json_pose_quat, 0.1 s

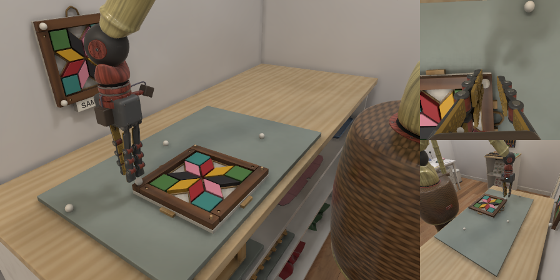R 569 335 90, 0 1 -100, 100 7 1, 24. Base. Camera 17 667 477, 59 -66 -46, -76 -65 -4
{"arm": {"position": [0.569, 0.335, 0.090], "rotation": [0.001, -0.681, -0.732, -0.004], "gripper": 0.024}, "base": [0.000, 0.000, 0.000]}

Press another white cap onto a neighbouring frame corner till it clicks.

{"arm": {"position": [0.593, 0.379, 0.100], "rotation": [0.001, -0.681, -0.732, -0.002], "gripper": 0.028}}
